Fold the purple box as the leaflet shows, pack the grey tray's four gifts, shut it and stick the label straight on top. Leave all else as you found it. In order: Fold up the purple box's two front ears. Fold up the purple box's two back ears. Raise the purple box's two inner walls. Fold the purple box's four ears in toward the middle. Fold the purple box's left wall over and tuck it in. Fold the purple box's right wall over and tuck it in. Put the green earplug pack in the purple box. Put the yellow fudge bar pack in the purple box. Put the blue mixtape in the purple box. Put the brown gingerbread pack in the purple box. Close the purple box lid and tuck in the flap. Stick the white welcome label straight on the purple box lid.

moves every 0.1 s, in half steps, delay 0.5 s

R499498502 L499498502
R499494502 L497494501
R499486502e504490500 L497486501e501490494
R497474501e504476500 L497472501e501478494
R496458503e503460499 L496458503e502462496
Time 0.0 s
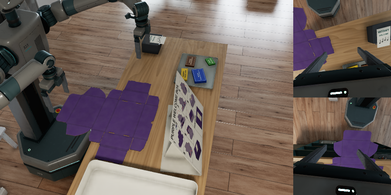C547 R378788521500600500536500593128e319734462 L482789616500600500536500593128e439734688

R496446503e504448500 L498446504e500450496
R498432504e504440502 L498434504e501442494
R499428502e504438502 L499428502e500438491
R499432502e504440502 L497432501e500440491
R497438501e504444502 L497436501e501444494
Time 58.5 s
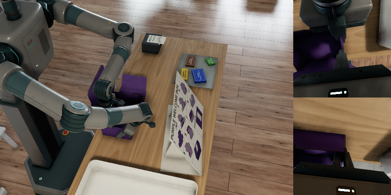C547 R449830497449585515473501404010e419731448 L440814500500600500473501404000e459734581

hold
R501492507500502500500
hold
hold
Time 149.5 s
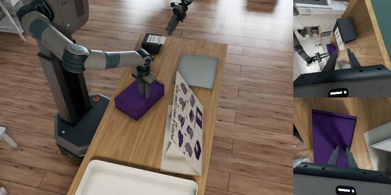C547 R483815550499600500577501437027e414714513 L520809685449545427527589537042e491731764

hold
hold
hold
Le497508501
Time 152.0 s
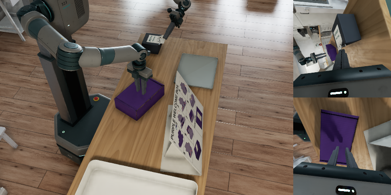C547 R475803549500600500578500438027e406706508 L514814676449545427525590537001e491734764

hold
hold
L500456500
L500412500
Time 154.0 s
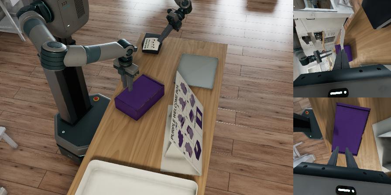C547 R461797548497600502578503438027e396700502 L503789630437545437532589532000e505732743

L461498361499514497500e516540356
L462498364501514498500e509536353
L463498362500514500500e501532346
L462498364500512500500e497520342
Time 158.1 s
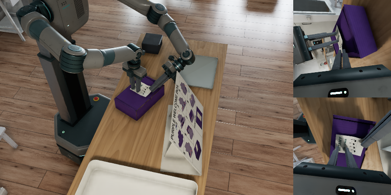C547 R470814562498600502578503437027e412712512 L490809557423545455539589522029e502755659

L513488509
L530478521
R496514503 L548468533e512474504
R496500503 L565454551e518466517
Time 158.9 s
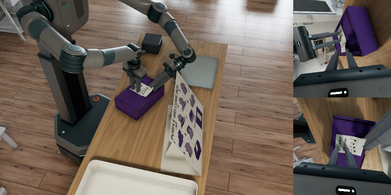C547 R470814562498600502578503437027e412712512 L493807559424545454539589523030e504753661

R558502452 L572446598
R542522464 L551462571
R525532479 L526480539
R507528492
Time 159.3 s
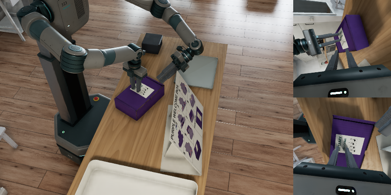C547 R472812561497600502578503437027e412711512 L506799569424546454539589523030e509747669

R500512496
R497498496
R500486500
R509478512
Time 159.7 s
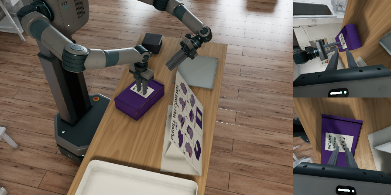C547 R480813554497600502578504437027e414714514 L517791583424545454539589523030e511743676

R521476529
R527484542e537496533
R530500546e540504540 L495496504
R522518535
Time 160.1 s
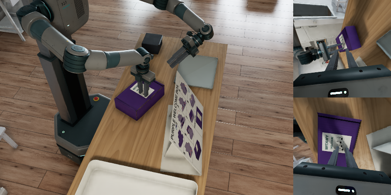C547 R481814554497600502578503437027e414714514 L518790584423545454539589523030e511743676

R511532517
R503526504
R498512499
R497498501
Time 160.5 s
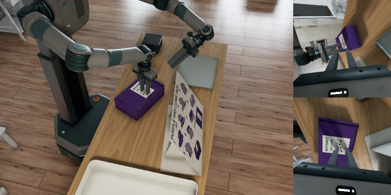C547 R485812558497600502578503437027e419712517 L518790584423545454539589523030e511742676

R494484503
R475478516
R455474533
R436484547
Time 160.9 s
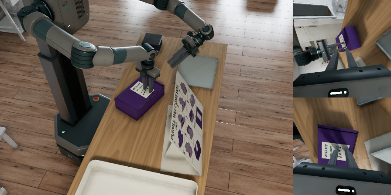C547 R487814561498600502578503437027e421714520 L518790584423545454539589523030e511743676

R432498550
R451516537
R472530522
R489528508
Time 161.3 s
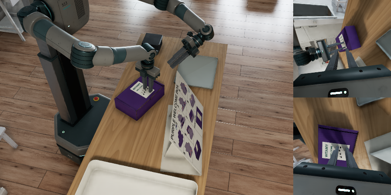C547 R486813562497600502578503437027e420712519 L518791584423545454539589523030e511743676

R495510502
R494476499
R490440490e489462492
R481414467
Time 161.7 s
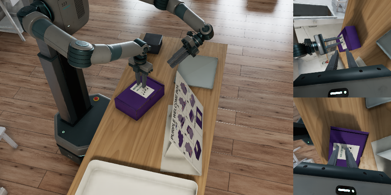C547 R477813569498600502578503437027e419712518 L518790584423545454539589523030e511743676

R465410443
R451428419
R445444404
R444454397
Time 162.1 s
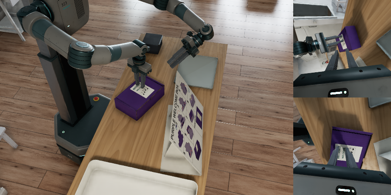C547 R476813570497600502578503437027e418711517 L518791584423545454539589523030e511743676

R442460396e410480444
R442460396e410476452
R444460402e414478458
R457472429e438490471
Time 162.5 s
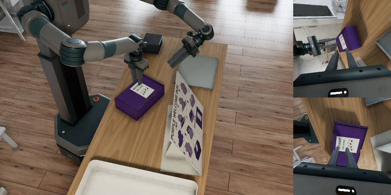C547 R471800560498600502578503437027e407702509 L518790584423545454539589523030e511743676

hold
R490494485
hold
hold
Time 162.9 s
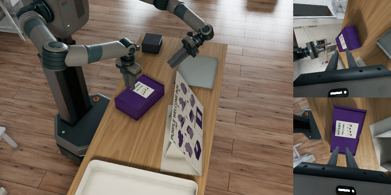C547 R462793544498600502578503437027e392698500 L518790584423545454539589523030e511743676

hold
R465478497500500500540 L493478535500498500540
R432458491500500500540 L492458566500498500540e516480579
R407442486500500500540 L490442595500500500540
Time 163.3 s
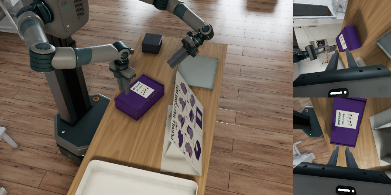C547 R458791536498600502578503437027e387697498 L518790584423545454539589523030e511743676

R403440486500500500522 L489438601500500500521
R426456490 L489456576
L493474542
hold
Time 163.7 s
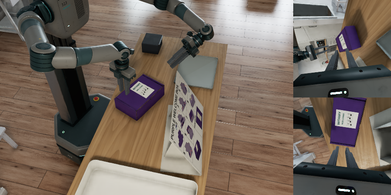C547 R456789536497600502578503437057e383696497 L518789586424545454539589523054e513742682

L501498503
hold
hold
hold
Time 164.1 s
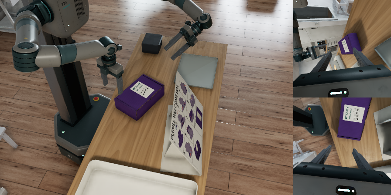C547 R442781534498600502578503437090e370693494 L516781600424546454539589523090e514738697

hold
hold
hold
hold
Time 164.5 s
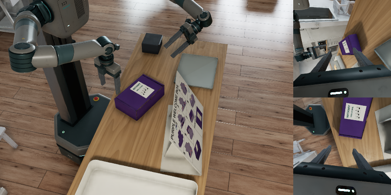C547 R442781533497600502578504437090e370693493 L517781600424545454539589523090e514738698

hold
hold
hold
hold
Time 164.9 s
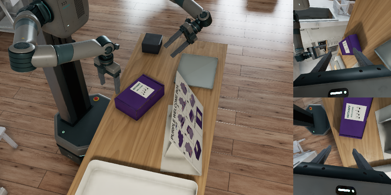C547 R442781534497600502578503437090e370693494 L517780601424545454539589523090e514738698

hold
hold
hold
hold
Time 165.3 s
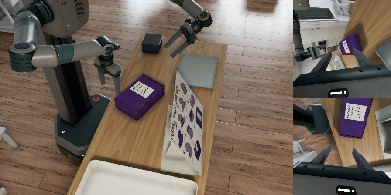C547 R442781534497600502578503437090e370693494 L517780601424545454539589523090e514738698

hold
hold
hold
hold
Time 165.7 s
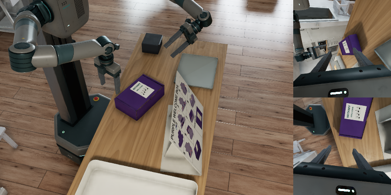C547 R442781534497600502578503437090e370693494 L517780601424545454539589523090e514738698

done
